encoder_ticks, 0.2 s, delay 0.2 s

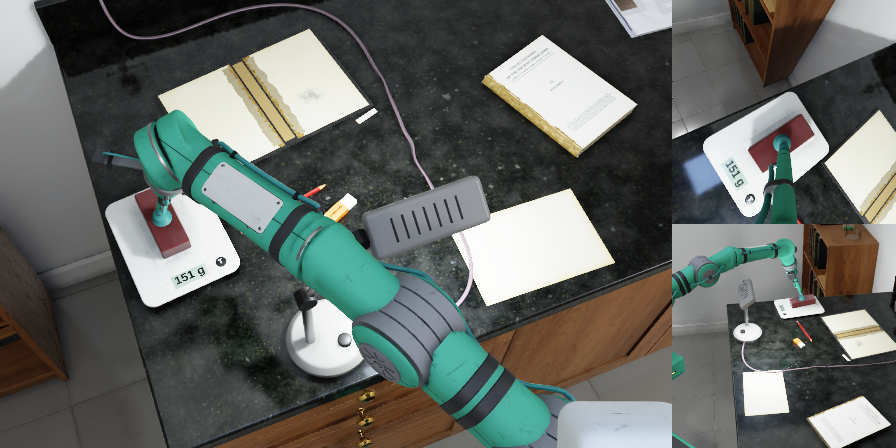R joints -72 65 1 30 -20 72 113, 325 836 57, 11 36 -93, 86 44 27, 0. Torso joints 577. Camera -166 284 1157, 46 22 -86, 40 -92 -2
1225,2789,2060,2393,1822,2871,3335,0,577

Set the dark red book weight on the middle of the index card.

1226,2777,2071,2407,1829,2851,3341,0,577
